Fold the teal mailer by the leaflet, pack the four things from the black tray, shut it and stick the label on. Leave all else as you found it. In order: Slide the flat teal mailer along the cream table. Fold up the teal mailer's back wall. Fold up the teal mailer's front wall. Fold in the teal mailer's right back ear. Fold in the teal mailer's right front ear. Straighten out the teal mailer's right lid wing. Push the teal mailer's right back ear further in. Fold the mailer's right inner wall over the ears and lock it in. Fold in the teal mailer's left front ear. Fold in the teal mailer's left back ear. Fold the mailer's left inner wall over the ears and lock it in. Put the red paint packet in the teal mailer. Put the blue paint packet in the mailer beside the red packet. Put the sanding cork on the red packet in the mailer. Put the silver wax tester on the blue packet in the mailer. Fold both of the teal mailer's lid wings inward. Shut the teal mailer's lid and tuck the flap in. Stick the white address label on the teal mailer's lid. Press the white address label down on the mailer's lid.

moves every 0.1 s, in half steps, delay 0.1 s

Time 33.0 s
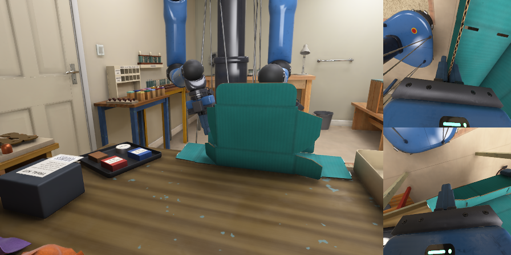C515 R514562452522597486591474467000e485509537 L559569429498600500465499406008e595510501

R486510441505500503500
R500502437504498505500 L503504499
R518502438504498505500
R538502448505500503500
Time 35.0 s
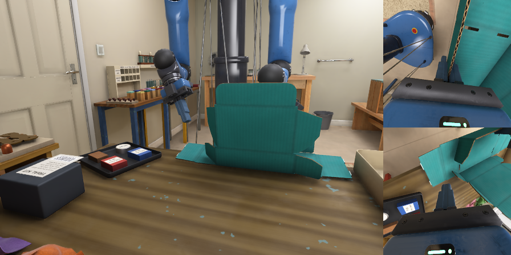C515 R496545435532584457583453469000e489509536 L559569429498600500466499406007e594510501

hold
R510490483496488507528
R518476469492476514500 L503504499502500497500
R522470462490472517500
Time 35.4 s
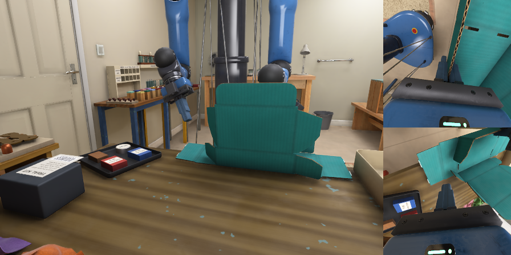C515 R497543433532584457586455476000e489509535 L559569429498600500466499406007e594510501

R522470462490470517500
R522468462491470516500
R522468462491470516500
R521470464489472515500
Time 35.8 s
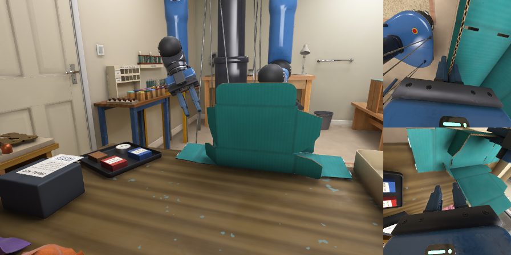C515 R502535425531585458594466500028e488510526 L559569429498600500466499406007e594510501

R521470464489472515500
R522470462491470516500
R522474462491472516500
R522488462492476514500
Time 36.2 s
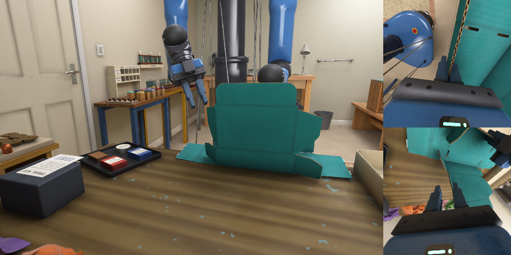C515 R506528417530585458595478523028e488510515 L559569429498600500466499406007e594510501

R524506463494482510500
R521526468497490505500
R518540473
R517548475
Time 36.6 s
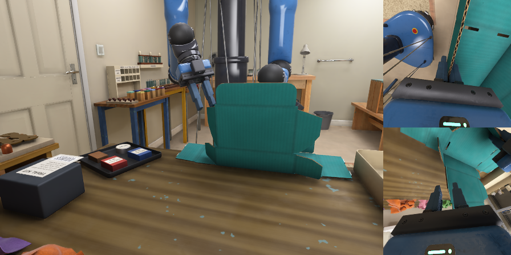C515 R511531410529586458593485535028e489509508 L559569429498600500466499406007e594510501

R516544477
R511528485
hold
hold
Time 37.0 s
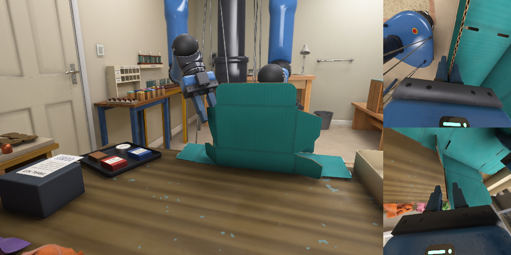C515 R514538407530586458593485535028e490508507 L559569429498600500466499406007e594510501

R499502497500500500472
hold
hold
hold
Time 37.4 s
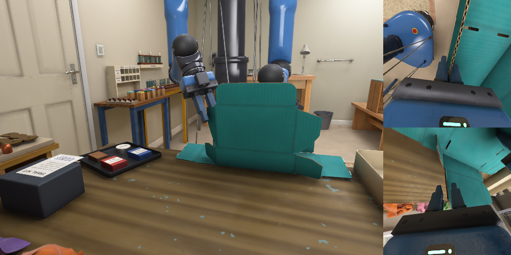C515 R513538407530586458593485535015e490508507 L559569429498600500466499406007e594510501

hold
hold
R502504497500498500500
R499504497497486498500
R497504498493472496500 L502504497
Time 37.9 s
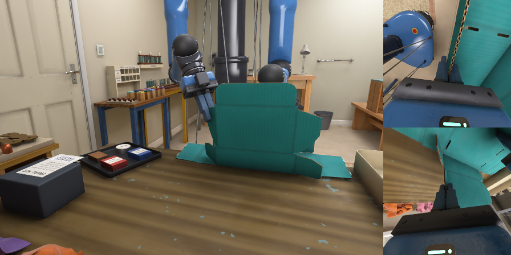C515 R513538407530586458593485535006e490508507 L559569429498600500466499406007e594510501

R497504498494466494500
R495504497494466494500
R495504497493466496500
R498504496495466497500
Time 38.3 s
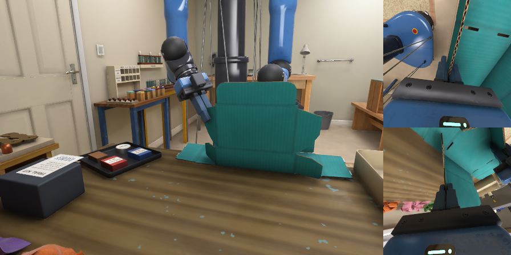C515 R512538407543582462581484557006e488508505 L559569429499600500466499406007e594510500

R498504496495466497500
R498504496495466497500
R498504496495466497500
R499504495495466497500
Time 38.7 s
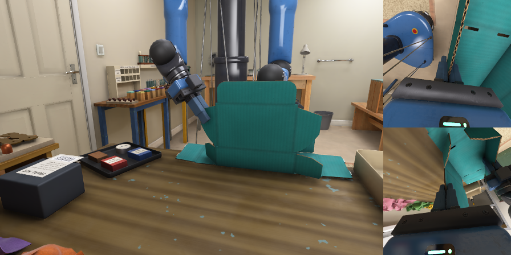C515 R511538407555579472562484577006e486507500 L559569429499600500466499406007e594510500

R497504494494466499500
R499504495494466499500
R499504495494466499500
R500504493495466497500
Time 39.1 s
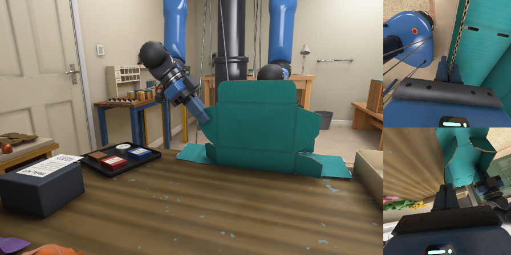C515 R511538406563576484540487591006e484505493 L559569429499600500466499406007e594510500

R500504493497466498500
R501504494496466500500
R501504494496466500500
R501504494496466500500
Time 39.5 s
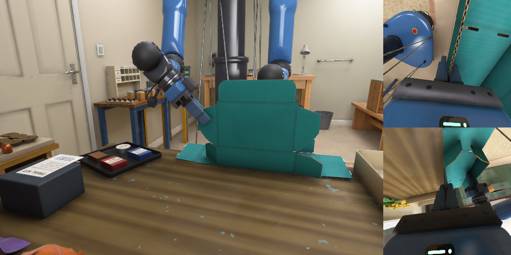C515 R511538405567575498514490598006e483501484 L559569429499600500466499406007e594510500

R502504492496466500500
R504504493495466501500
R504504493495466501500
R503504495496470500500
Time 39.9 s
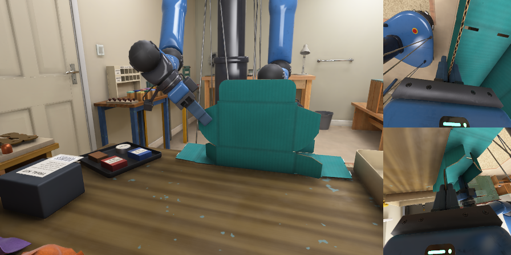C515 R511538405566574513488494599006e483496475 L559569429498600500466500406007e594510500

R501504498497494501500
R501504503499520502500
R500504504501532503500
R501504505501534503500
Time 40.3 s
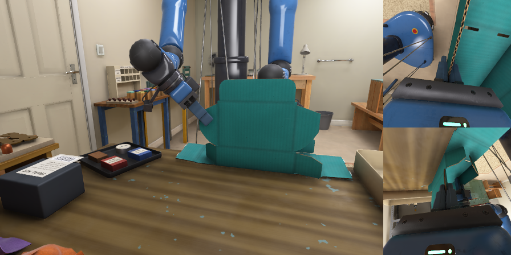C515 R511538405565574515482496598006e483495474 L559569429499600500466500406007e594510500

R501504505501534503500
R502504504501534503500
R502504504501534503500
R502504504502534501500
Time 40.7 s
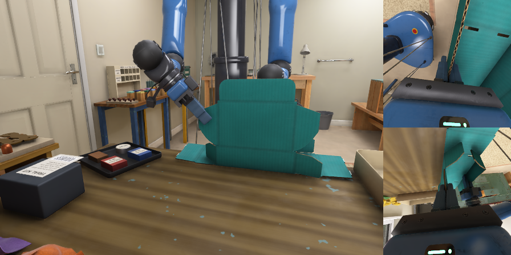C515 R511538407565576498508496600006e483501485 L559569429499600500466499406007e594510500

R504504505502534501500
R504504505502530501522
R503504502502520501500
hold
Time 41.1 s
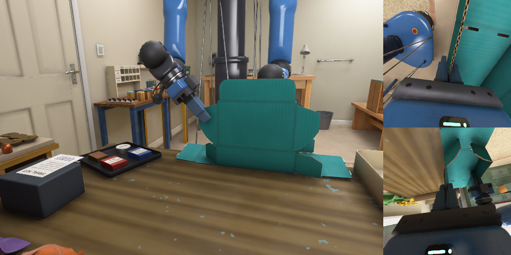C515 R511538408562576483531495595006e485505495 L559569429499600500466499406007e594510500

hold
R502504497500500500500
hold
hold
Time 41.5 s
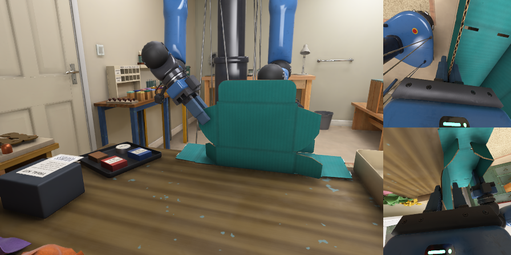C515 R512538408562577481534495594028e485506496 L559569429499600500466500406007e594510500

hold
hold
R476496505
R452492514500500500472
R446492517503504499500
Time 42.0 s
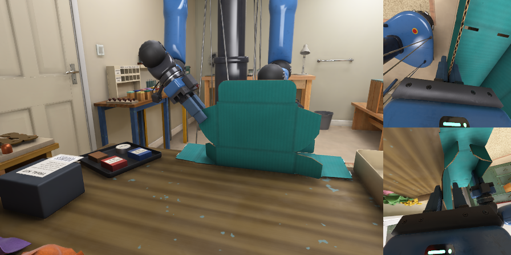C515 R508537410562576481535495594028e485506497 L559569429499600500466500406007e594510500

R453496517506508497500
R471510511511516493500 L501510498
R488524505518522490500 L502514497
R499528502521526487500 L504514498
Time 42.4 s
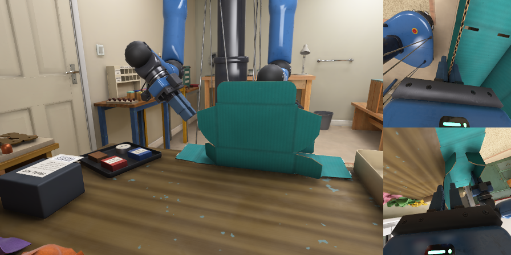C515 R499537413563575480543488590010e482507499 L559569429498600500466499406007e594510500

R497528501521528487500 L504514498
R497528501520528489500 L503514499
R499526502520528489500 L503514499
R498526503520528486500
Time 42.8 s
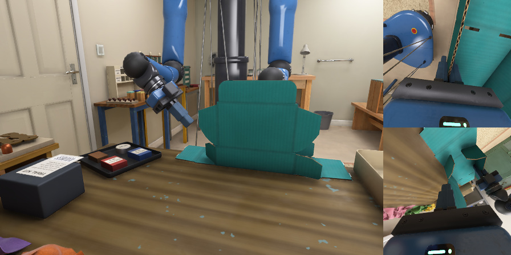C515 R499543414566572478558470576000e482507502 L559571429498600500466499406007e594510500

R497528501520528486500
R497528501520528489500
R497526501520528489500
R499526502521528487500
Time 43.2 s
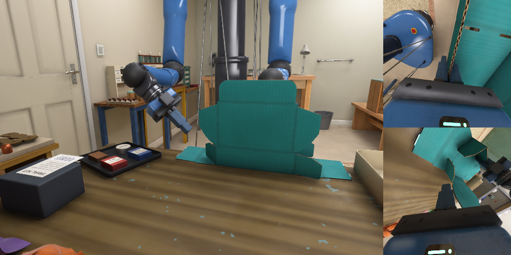C515 R498548415568569475569453556000e482508505 L559572429498600500466499406007e594510501

R500528500521526487500
R505530496521526487500
R511530493521526487500
R518530490523524485500
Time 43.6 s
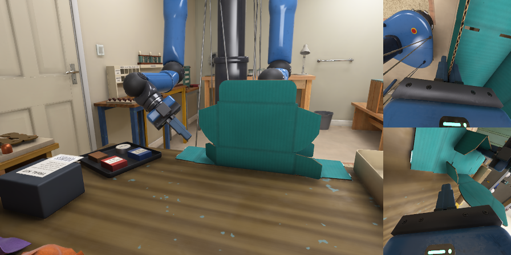C515 R498554415569566472572438532000e482508506 L559572429498600500466499406007e594510501

R521530487524522486500
R524530486524522486500
R524532486524524486500
R523530488523526485500
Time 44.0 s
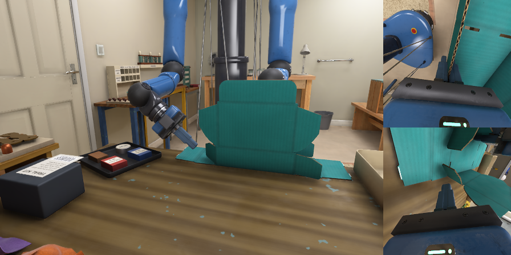C515 R503560413571564471568427507000e483508504 L559572429498600500466499406007e594510501

R523528493521526487500
R523520509515530495500
R524510523505534503500
R530504527496530514500
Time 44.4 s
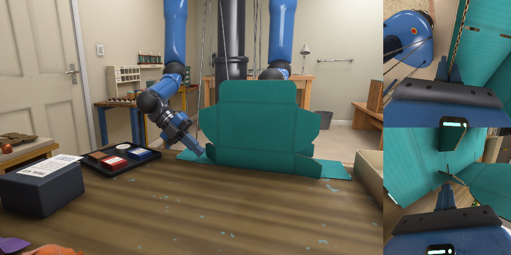C515 R508565414569563464562423482000e484508507 L559572429498600500466499406007e594510501

R533502522491526520500
R538502515491520527500
R540504507493516531500
R538502499497512533500
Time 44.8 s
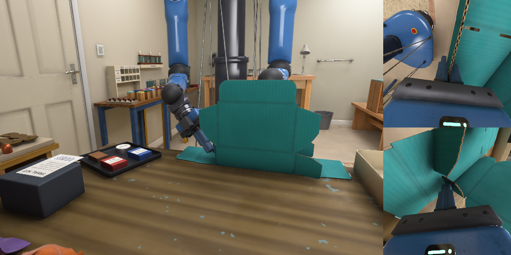C515 R515565419549571449570434475000e488510524 L559572429498600500466499406007e594510500

R534504497500510535500
R532502489502506536500
R533502480508502535500
R534504466511500532500
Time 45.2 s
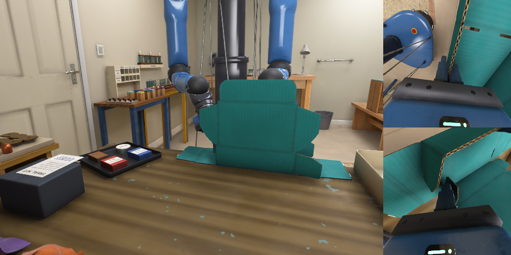C515 R523565418525581447584454470000e487510525 L559572429498600500466499406007e594510500

R531504467515498530500
R528500516523496516500
R522492569528494500500
R506462569524492491500
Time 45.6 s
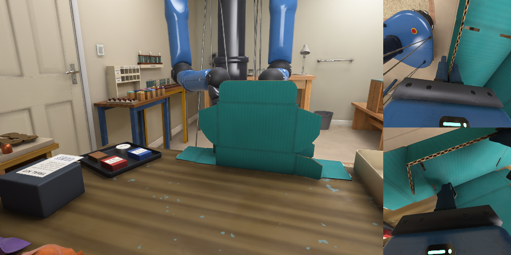C515 R529564418512591459590473466000e492509513 L559572429498600500465499406007e594510500

R491432543519492488500
R469442545516494489500
R452468558516494489500
R447500571518494492500
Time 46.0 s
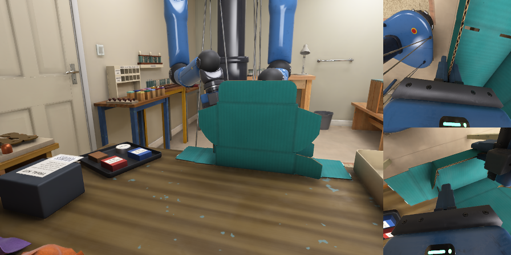C515 R525552431521594473590471467000e490510518 L559572429498600500466499406007e594510500

R454526578518494497500
R478548557514496499500
R500560528512498503500
R506552490509498505500
